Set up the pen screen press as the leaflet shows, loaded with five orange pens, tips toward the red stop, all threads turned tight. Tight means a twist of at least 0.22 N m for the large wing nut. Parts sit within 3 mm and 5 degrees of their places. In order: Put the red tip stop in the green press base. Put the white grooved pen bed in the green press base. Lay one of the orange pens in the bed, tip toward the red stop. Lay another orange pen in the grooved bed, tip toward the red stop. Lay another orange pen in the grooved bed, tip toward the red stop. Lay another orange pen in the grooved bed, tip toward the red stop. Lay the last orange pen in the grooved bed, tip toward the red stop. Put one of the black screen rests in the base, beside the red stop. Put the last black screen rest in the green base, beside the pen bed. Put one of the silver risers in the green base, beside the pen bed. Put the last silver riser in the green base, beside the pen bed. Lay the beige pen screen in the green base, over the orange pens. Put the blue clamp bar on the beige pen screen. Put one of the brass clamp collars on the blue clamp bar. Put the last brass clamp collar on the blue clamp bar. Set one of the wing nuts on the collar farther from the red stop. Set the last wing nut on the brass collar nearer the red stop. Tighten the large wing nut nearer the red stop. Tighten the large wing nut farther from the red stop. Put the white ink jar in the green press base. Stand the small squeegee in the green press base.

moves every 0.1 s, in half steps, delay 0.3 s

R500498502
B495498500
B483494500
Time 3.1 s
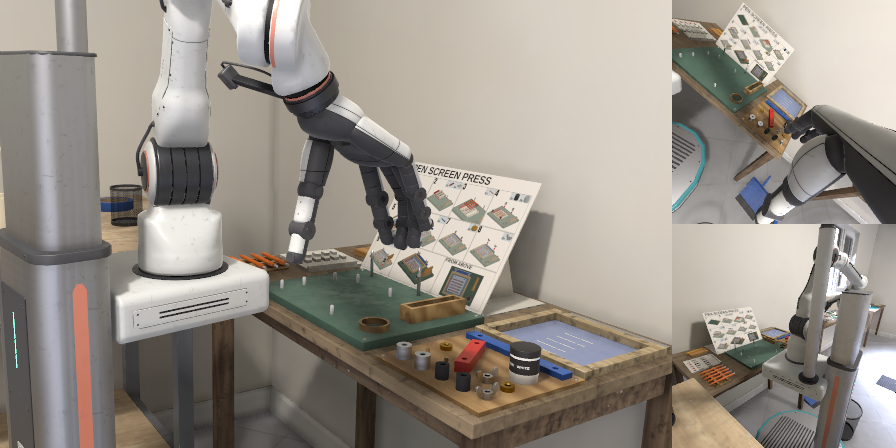C511 R504547476500600501576499565136t521485675i530648677m506649678r482650673l460647646e443454540

B468488500
B457484500
B456483499
B461485499
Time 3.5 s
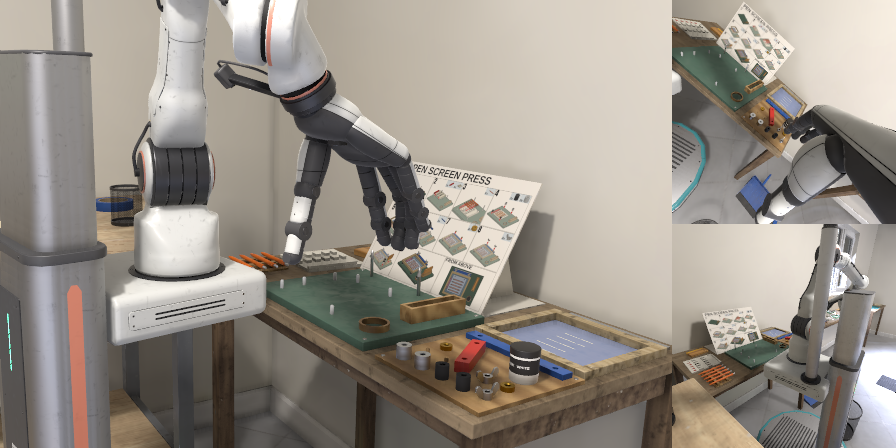C511 R503547474500600500576500565136t521485675i530648677m506649678r482650673l460647646e441454538

B473489500
B489495500
hold
hold
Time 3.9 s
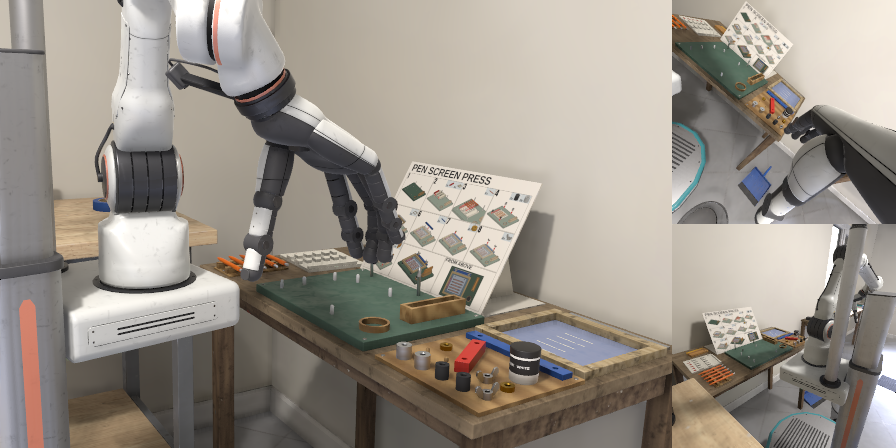C511 R492547454500600501576499564136t521484675i530648677m506649678r482650673l460647646e432454520

hold
hold
hold
hold
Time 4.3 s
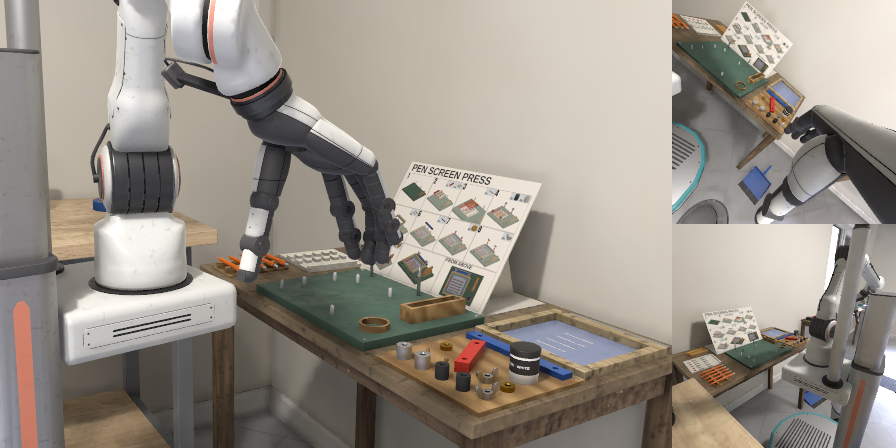C511 R492547454500600501576499565136t521484675i530649677m506649678r482650673l460647646e430454518

hold
R500502502
R500510502e500512500
R500524502e500526500
R500534504e500538500
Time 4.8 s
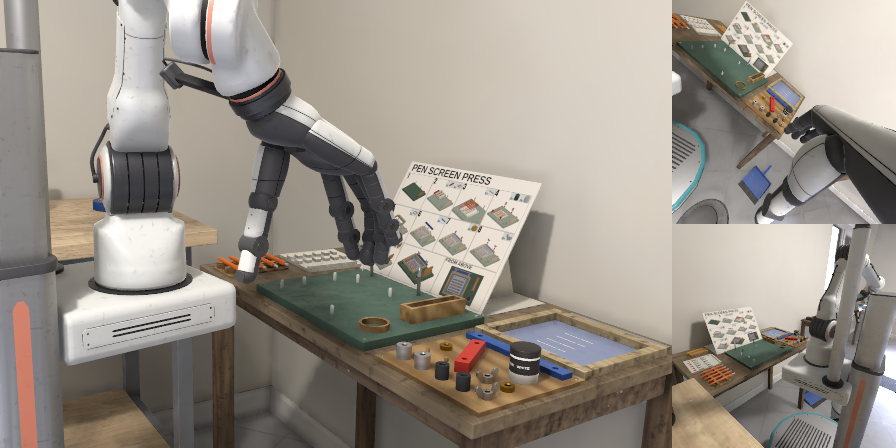C511 R492547453500600501576499564136t521484675i530648677m506649678r482650673l460647646e430454518

R500544504e500542500
R498554502e502544498
R500548502e500542498
R500542502e500542500
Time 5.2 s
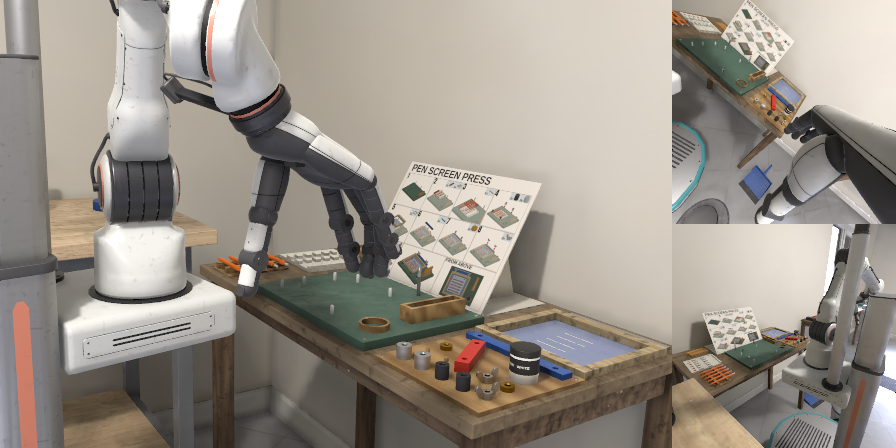C511 R492551453500600501576499564136t521484675i530648677m506649678r482650673l460647646e430459517

R500538502e500540500
R498536502e500538500
R500536502e500538500
R500536502e500540500
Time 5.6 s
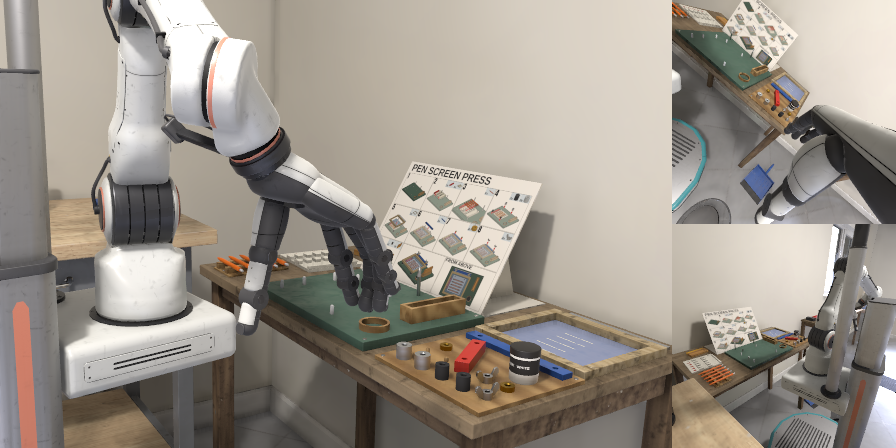C511 R492562453500600501576499564136t521484675i530649677m506649678r482650673l460647646e431468517

R500536502e500540500
R498538502e500540500
R500538502e500540500
R500538502e500540500
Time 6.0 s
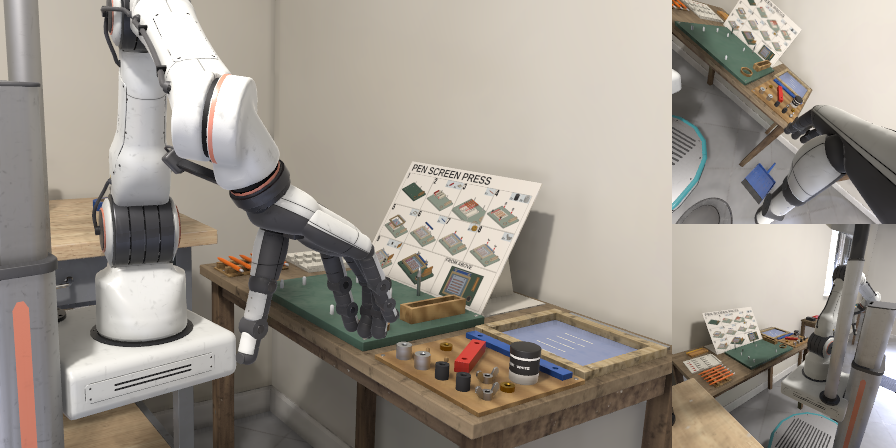C511 R492572453500600501576499564136t521484675i530648677m506649678r482650673l460647646e431477517

R500538502e500540500
R500536502e500540500
R500530502e498540502
R500518502e498532504
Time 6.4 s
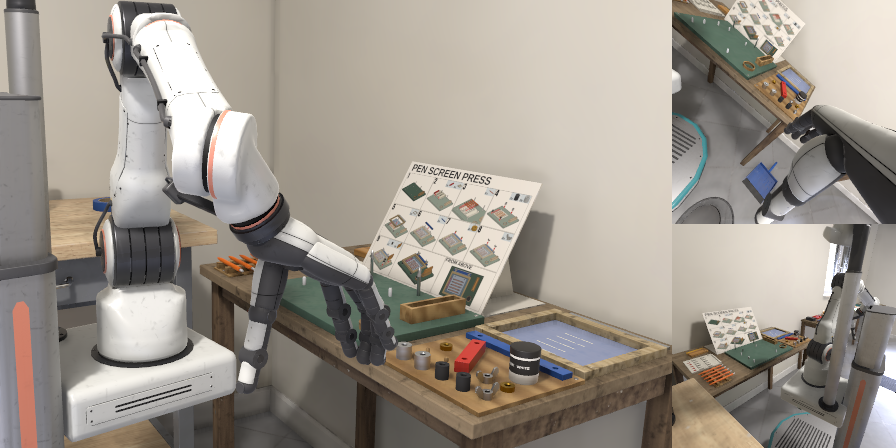C511 R492580453500600501576499564136t521484675i530648677m506649678r482650673l460647646e431486517

hold
R500500502
hold
hold
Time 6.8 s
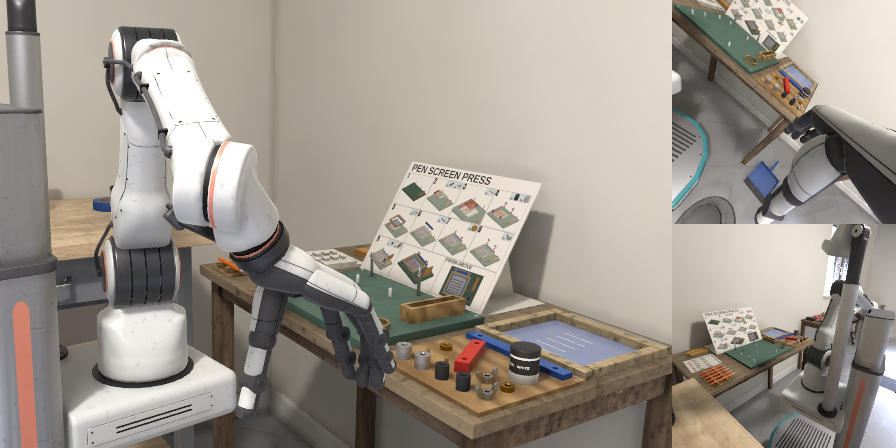C511 R492587453500600501576499565136t521484675i530648677m506649678r482650673l460647646e430494518

hold
hold
Ri501500500r500497501
Ri502500500m501500500r500465500l501486506
Ri503500500m502500500r501423476l505444506
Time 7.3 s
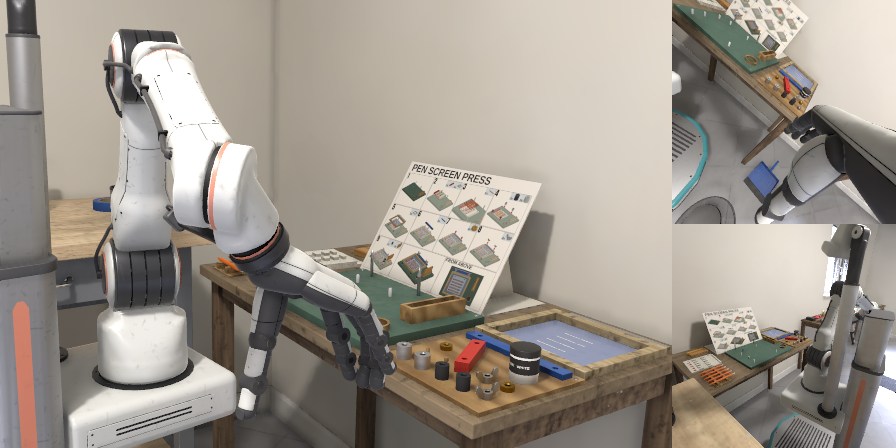C511 R492587453500600501576499564136t521484675i530648677m506649678r482650673l460647646e430494518

Rm503500500r503417439l510413476
Rr504447424l508428440
Ri501500500l504465438
Rl501497462
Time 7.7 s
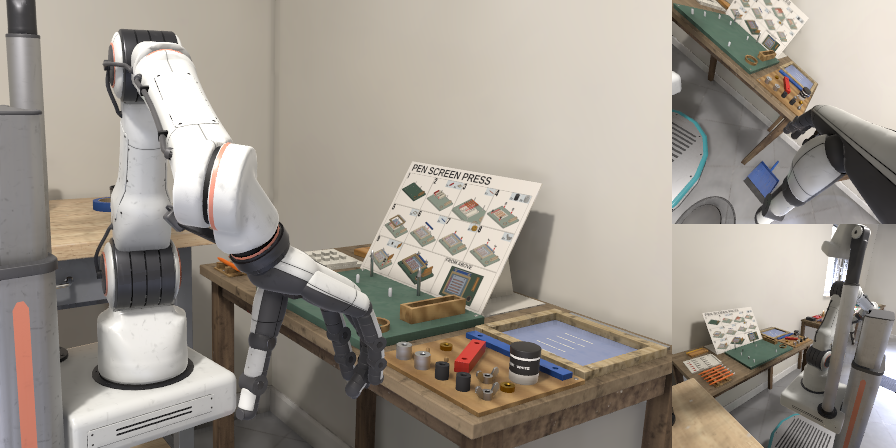C511 R492587453500600501576499564136t521484675i532648677m507649678r482590662l463609655e430494518

Rr500501496l501500491
R500498502t500503501i500494501m500497500r500500498l501501495
R498492502t500509501i500488501m500491500
R500488504t500511501i500486500m500488500
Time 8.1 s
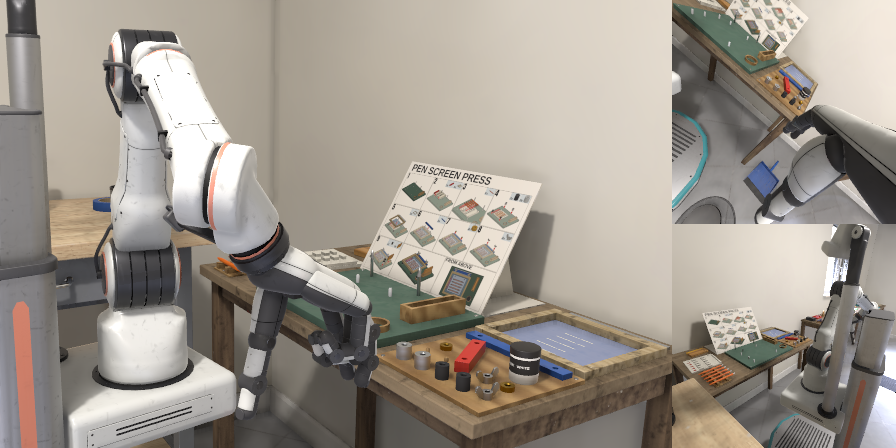C511 R492587453500600501576499564136t521484675i534648677m509649678r486557596l469554590e430494518

R507488510500504500500t500511500i500489500m500488500
R513492519500506500500t500511500i500489500m500488500
R522494532500512500500t500513500i500487500m500488500
R531498542500516500500t500514500i500488500m500488500
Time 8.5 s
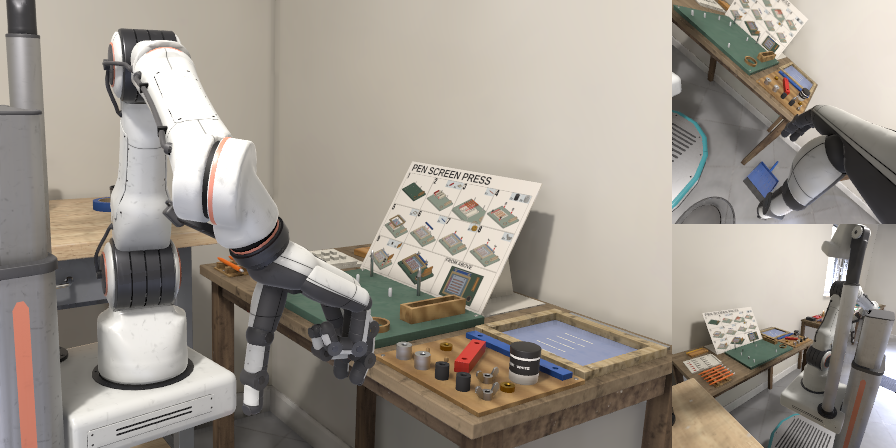C511 R492586453500600501577499564121t522494677i533634678m509639678r486557594l470555585e430494518

R538500549500518500500t500512500i500488500m500488500
R542502553498520498500t500511500i500488500m500488500
R542502555498522498500t500511500i500488500m500488500
R542504555500522498500t500510500i500488500m500488500
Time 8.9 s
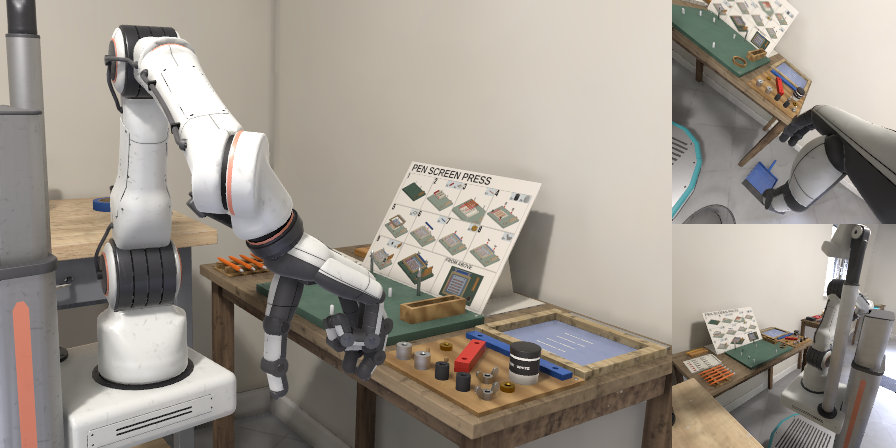C511 R498585460500600501583500556090t522510677i533619678m509624678r486557594l470555585e429492523

R542504555500520498500t500510500i500488500m500488500
R542506555500522498500t500509500i500489500m500488500
R542506555500522498500t500509500i500495500m500489500
R542506553500520498500t500510500i500497500m500495500
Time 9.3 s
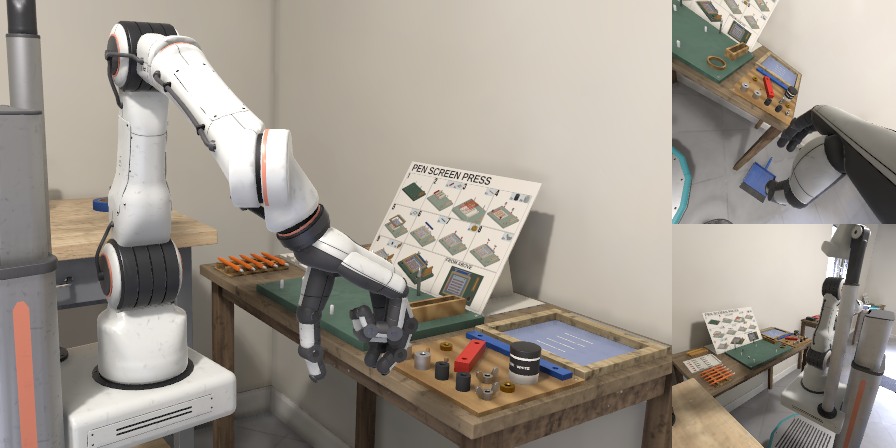C511 R506586470499600501590500544066t521521677i533606678m509611678r486557594l470555585e426490533

R542506555498520498500t500499500i500498500m500499500
R542506555498522496500t500507499i500495499m500496499r500501498l501500498
R542506555500522496500t500502500i501500500m500498500r500501500l501500500
R542508555500522498500t500506499i500498499m500498499l500500499
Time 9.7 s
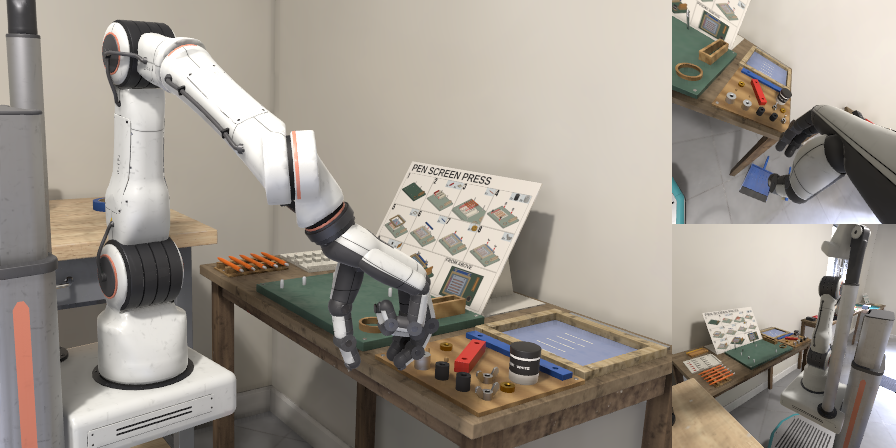C511 R515588482499600501596501529043t521532677i533597678m509597678r486557594l470555585e422489540

R544508555500522498500t501513497i499495499m500494498r500500497l500501497
R544508555500520498500t500502500i499500500m500499500r500500501l500500501
R542508553498520498500t500497501i500503501m500502501l500500501
R542508555498522498500t499493502
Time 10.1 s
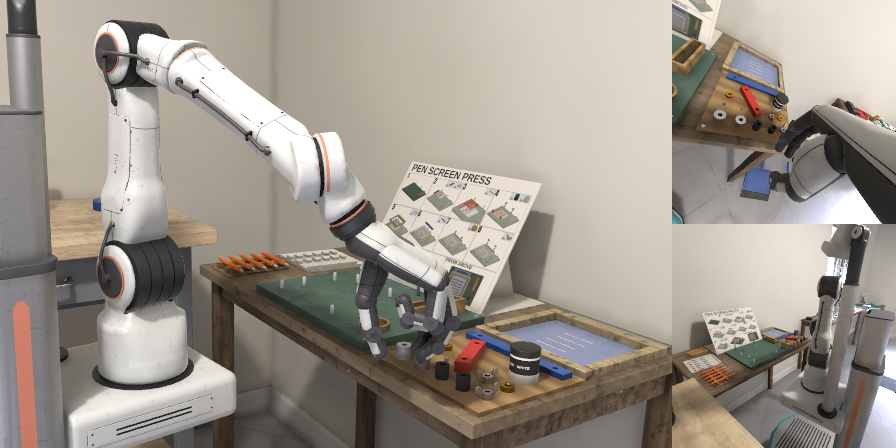C511 R526590495499600501599501510035t522538676i534593677m508595677r486558593l470556584e418489544

R542508555500520498500
R542508553500520498500
R542508553500522498500
R542508555500522498500
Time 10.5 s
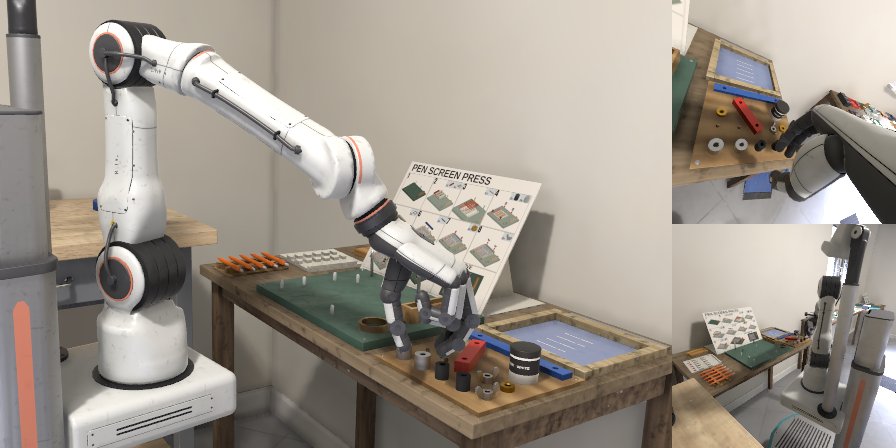C511 R535592506499600501600502494036t521538676i533595678m509595678r486557594l469556584e417489545

R542508555500520498500
R542508555500520498500
R542508551500522498500
R540510549500522498500
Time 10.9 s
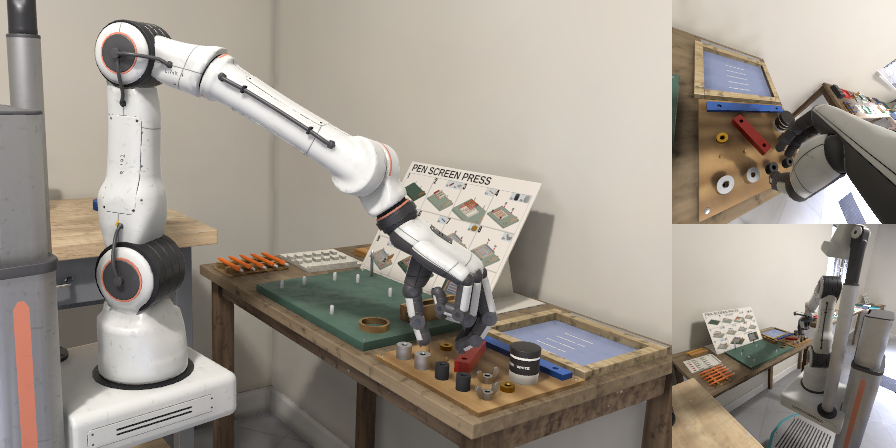C511 R545594518498600501598502478037t521537677i533595678m509596678r486557594l469556584e419489544

R535508545500518498500
R529504536500514498500
R520502525500510498500
R511502513
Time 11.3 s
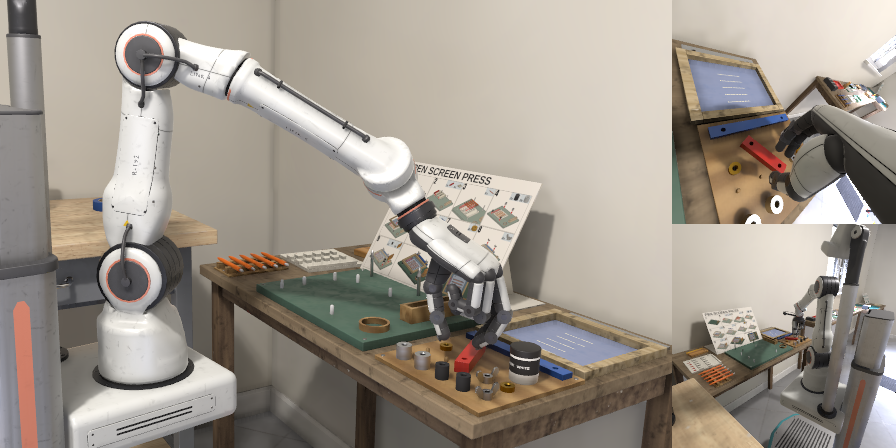C511 R554596529499600500593501463037t521537677i533595678m509596678r486557594l469556584e427490543

R502500506500502500500
hold
hold
R500500498
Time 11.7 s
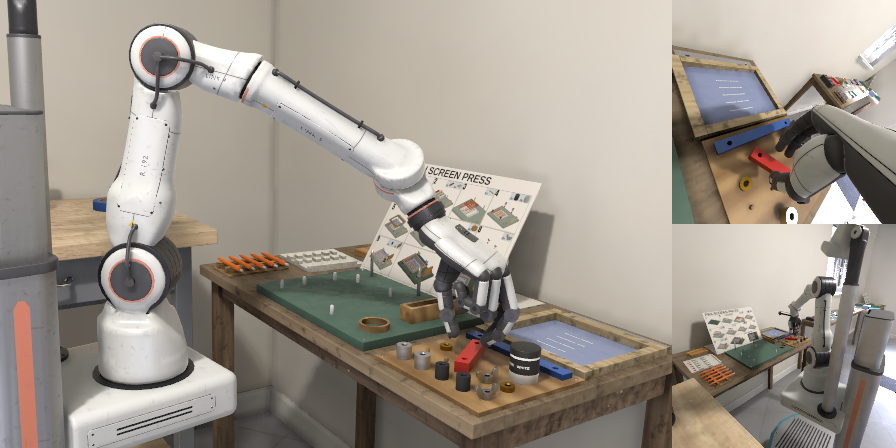C511 R558597533499600500590501457037t521537677i533595678m509596678r486557594l469556584e432490544

R500508496502500498500
R500516494
R498526494
R500528498
R498522500
